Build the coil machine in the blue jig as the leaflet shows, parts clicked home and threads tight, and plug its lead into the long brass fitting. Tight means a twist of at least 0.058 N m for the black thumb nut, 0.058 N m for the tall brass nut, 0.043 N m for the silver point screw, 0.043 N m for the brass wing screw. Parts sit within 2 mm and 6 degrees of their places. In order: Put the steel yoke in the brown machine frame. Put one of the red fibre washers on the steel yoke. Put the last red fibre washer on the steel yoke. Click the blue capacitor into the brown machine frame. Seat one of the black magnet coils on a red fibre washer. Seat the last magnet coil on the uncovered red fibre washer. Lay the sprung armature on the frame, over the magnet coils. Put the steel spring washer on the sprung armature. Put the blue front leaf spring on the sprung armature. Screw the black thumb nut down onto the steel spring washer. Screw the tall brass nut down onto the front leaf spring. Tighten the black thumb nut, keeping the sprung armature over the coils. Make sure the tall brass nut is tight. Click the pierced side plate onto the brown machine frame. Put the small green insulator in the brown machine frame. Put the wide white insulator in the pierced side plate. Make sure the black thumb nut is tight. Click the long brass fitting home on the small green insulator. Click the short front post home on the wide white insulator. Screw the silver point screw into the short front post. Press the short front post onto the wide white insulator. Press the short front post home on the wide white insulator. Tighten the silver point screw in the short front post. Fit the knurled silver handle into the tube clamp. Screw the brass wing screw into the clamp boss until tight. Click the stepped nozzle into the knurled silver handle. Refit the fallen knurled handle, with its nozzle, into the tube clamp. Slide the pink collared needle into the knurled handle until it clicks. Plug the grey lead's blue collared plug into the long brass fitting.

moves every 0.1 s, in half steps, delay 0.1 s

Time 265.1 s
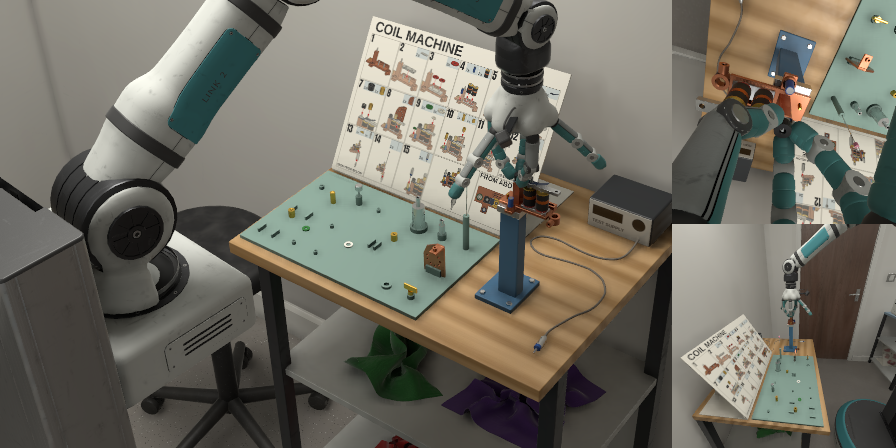C536 R556733592500600500476500597009t500487647i612464630m507509646r492510647l387463629e481621543

R502496498502540500500t500530477i494502505m487480483l506502505
R502496498500544500500i494502505l506502505
R500496498500524500500i494502504m486481483r512476482l506502505
Ri494502504l506502504
R500496498t500527480i494502504m486483485r509477484l506502504
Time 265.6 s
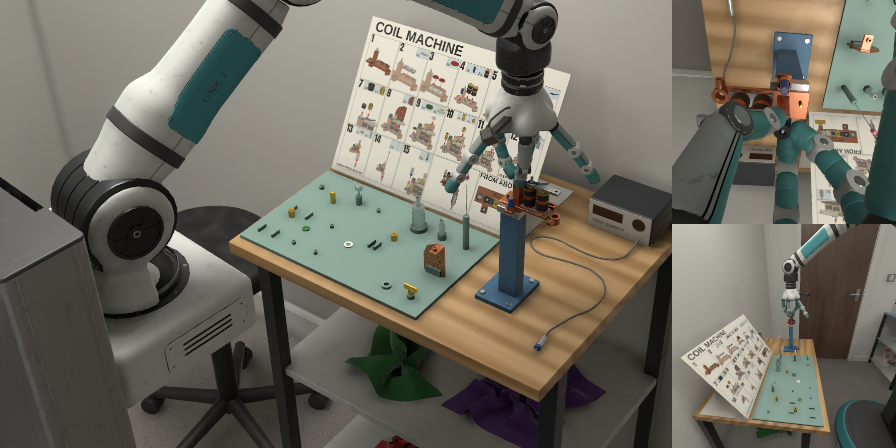C536 R556733592500600500500500600006t500489646i602467638m507508645r496511646l396466636e481621543

Rt500521485i493502504m489487489r506481488l506502504
R500496498500516500500t500522484i493502504r507480487l507502504
R500496498500542500500t500525482i494502503m488484487r509478485l507502504
R502496498500544498500t500528479i495502502m487482484r511476482l507502504
R502496498500524498500t500529478i496501502m486481483r512475481l506502503
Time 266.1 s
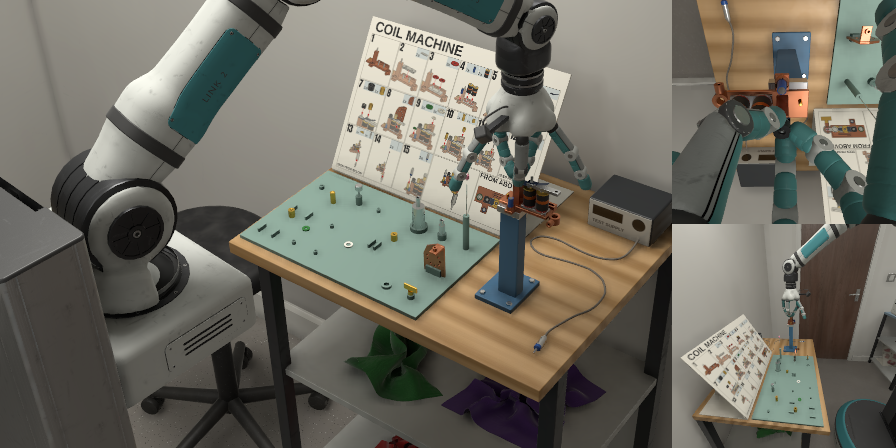C536 R556733592500600500514500599007t500489646i593470643m506508645r494510646l405469642e481621543

hold
Rr511475481
hold
R500496498500514500500
R500496498500540500500
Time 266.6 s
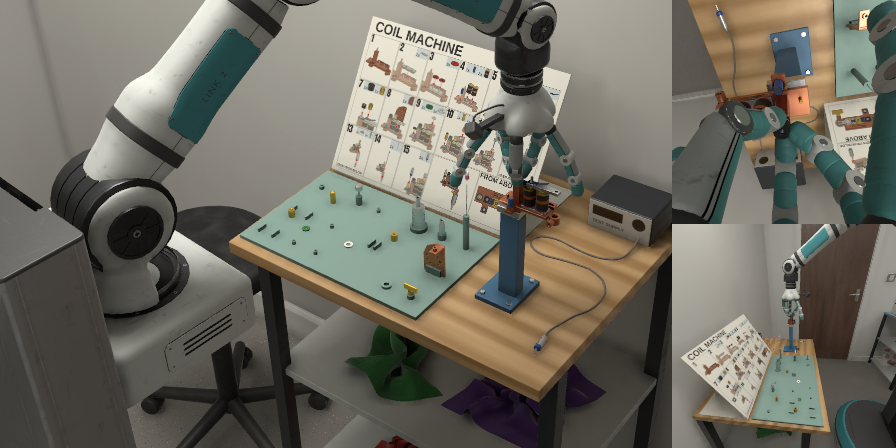C536 R556733592500600500526500597006t500489646i589471645m506508645r494510646l411471645e481621543

R502496496502544500500
R502496496502526500500
R500496496500508500500
hold
Rr510474481
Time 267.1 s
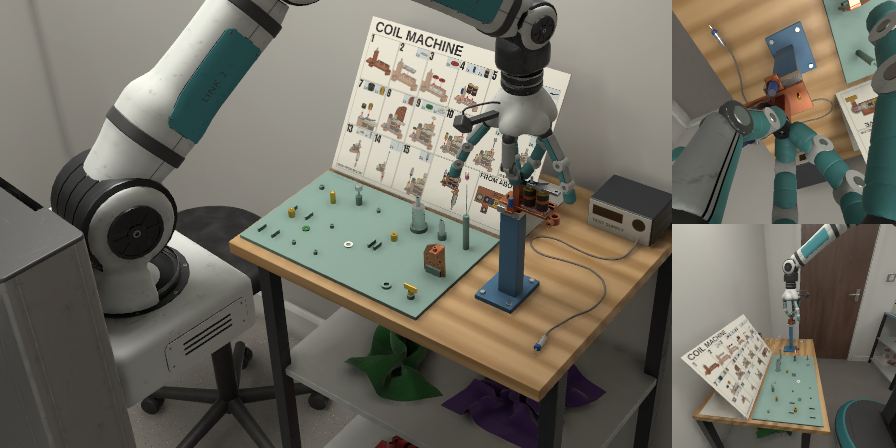C536 R556733592500600500548500588006t500489646i589471645m506508645r494510646l411471645e481621543

R502496496500508500500
R502496496500522500500
R502496494500532500500
R502496494500536500500
R502494494500546500500
